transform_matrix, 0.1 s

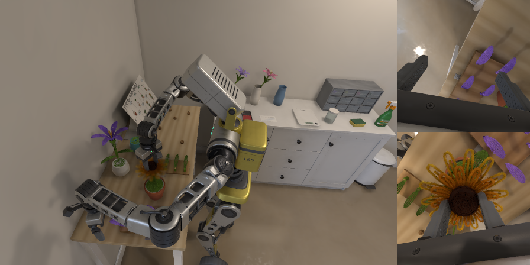R 360 157 245, 0 0 -100, 41 91 0, 45. L 440 440 201, 0 0 -100, 39 -92 0, 110. Base. Camera 25 753 1031, 15 -73 -66, -97 -23 4
right matrix: -0.911 0.413 0.004 0.360 0.413 0.911 0.002 0.157 -0.003 0.004 -1.000 0.245; gripper: 0.045
left matrix: 0.922 0.387 -0.002 0.440 0.387 -0.922 0.003 0.440 0.000 -0.004 -1.000 0.201; gripper: 0.110
base: 0.000 0.000 0.000

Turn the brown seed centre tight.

right matrix: -0.910 0.414 0.004 0.360 0.414 0.910 0.003 0.157 -0.003 0.004 -1.000 0.245; gripper: 0.043
left matrix: 0.922 0.387 -0.002 0.440 0.387 -0.922 0.003 0.440 0.000 -0.004 -1.000 0.202
